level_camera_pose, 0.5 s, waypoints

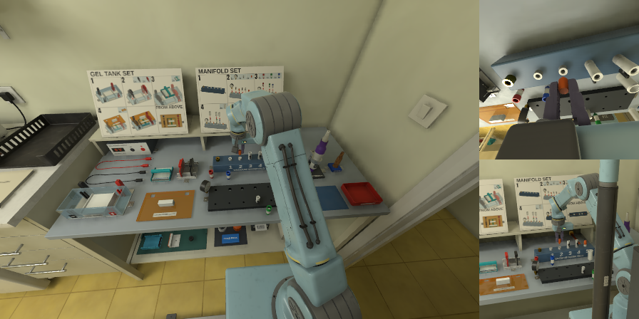R -6 531 604, 0 100 0, 100 0 8, 13. Base. Head -4 44. Camera 636, 0 70 72, 100 0 0
R499633401500600500600500508013 B500500500 E500500

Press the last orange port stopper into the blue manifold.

R499636401500600500600500507000 B500501500
